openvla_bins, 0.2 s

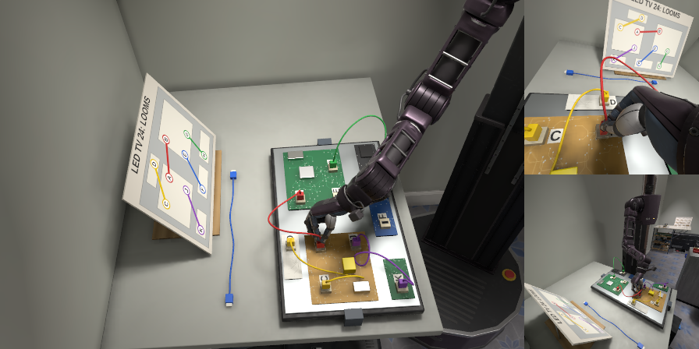R 137 148 1085, -5 88 48, -88 -27 40, 5, tips 15 32 106, 14 41 105, 4 56 106, -8 36 47, -18 35 43. Base. Camera 1040, -6 -62 -78

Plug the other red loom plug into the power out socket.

128 128 128 128 128 128 0 128 128 128 128 128 128 128 128 128 128 128 128 128 128 128 128 128 128
